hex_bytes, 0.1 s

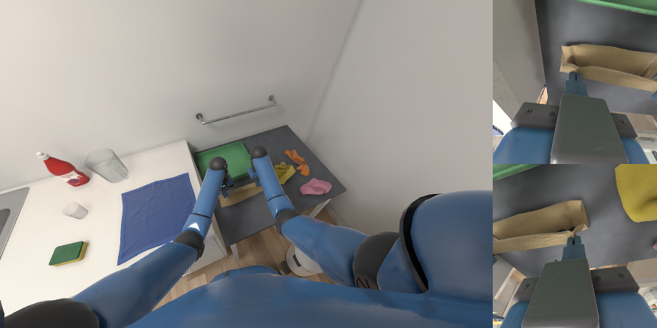R 64 775 467, 4 99 -10, 93 0 36, 2. L -111 775 401, 4 99 -10, 93 0 36, 2. Base. Head -10 52. Camera 1635, 0 79 61, 100 0 0

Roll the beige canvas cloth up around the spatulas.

8188007FF800800800F61821800809800800800F71800800800800800
